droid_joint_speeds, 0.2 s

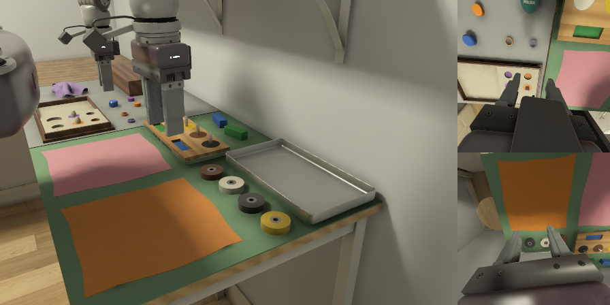R joints -12 13 28 127 -1 12 7, 312 -138 191, 0 0 -100, -10 100 0, 53. L joints 35 14 60 80 0 25 -41, 345 391 128, 0 0 -100, -10 -99 0, 54. Torso joints 776. Base. Camera 116 -667 398, 46 78 -43, 86 -51 -1

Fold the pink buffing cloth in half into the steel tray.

[-0.33, 0.01, 0.02, 0.00, 0.12, -0.05, -0.44, 0.44, -0.07, -0.22, 0.08, 0.23, -0.01, -0.09, -0.56, 0.43, 0.000, 0.000, 0.000, 0.00]
